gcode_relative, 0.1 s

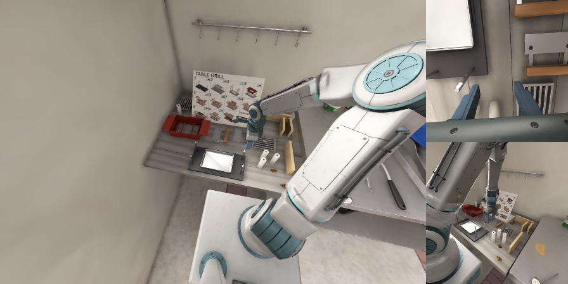R 440 64 111, 0 1 -100, 100 -2 0, 52. Base. Camera -6 164 716, 56 11 -82, 19 -98 0

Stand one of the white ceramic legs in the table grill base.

G91 G1 X-2.9 Y-23.8 Z2.9
